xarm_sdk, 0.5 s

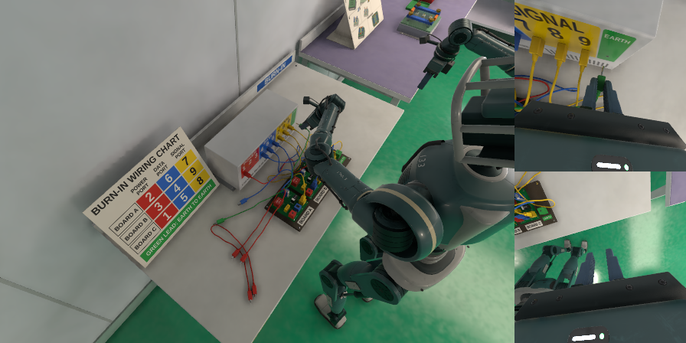R 377 -368 339, 9 2 -100, 28 -96 1, 22. L 616 -32 106, 48 17 -86, 33 -94 0, 13. Base. Camera -2 655 1055, 46 -33 -82, -57 -82 1
right.set_servo_cartesian([377.0, -367.9, 338.7, 179.6, -5.1, 16.2])
right.set_gripper_position(169)
left.set_servo_cartesian([616.2, -32.1, 106.0, -179.8, -30.6, 19.2])
left.set_gripper_position(100)
base.move(0.0, 0.0, 0.0)

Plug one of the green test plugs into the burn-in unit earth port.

left.set_servo_cartesian([623.0, -32.9, 106.4, -179.7, -27.6, 18.1])
left.set_gripper_position(0)
base.move(0.1, 0.1, 0.0)
